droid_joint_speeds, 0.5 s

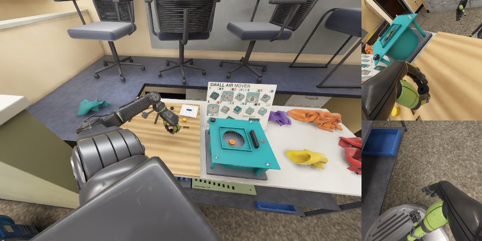R joints -31 14 0 62 86 -17 -1, 140 -259 501, 16 70 -69, 55 -65 -53, 96, tips 15 -12 123, 21 106 124, 4 106 125, -13 107 122, -28 104 102. L joints -19 58 20 92 96 -80 -78, 323 454 847, 1 0 -100, -41 91 0, 20, tips 16 -26 124, 24 -59 125, 6 -64 125, -10 -41 57, -22 -41 51. Torso joints 456. Base. Head 50 47. Camera 70 63 1426, 44 53 -73, 77 -64 0

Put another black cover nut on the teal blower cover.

[0.00, 0.00, 0.00, 0.00, 0.00, 0.00, 0.00, 0.00, 0.000, 0.000, 0.000, 0.000, 0.000, 0.000, 0.000, 0.000, 0.000, 0.000, 0.000, 0.000, 0.000, 0.000, 0.000, 0.20, 0.20, -0.06, 0.47, 0.07, 0.00, 0.66, 0.95, 0.000, -0.004, -0.002, -0.002, 0.001, -0.001, 0.000, 0.002, -0.002, -0.002, -0.003, -0.002, 0.000, 0.000, 0.000, 0.000, 0.000, 0.000, 0.000, 0.00, 0.00]
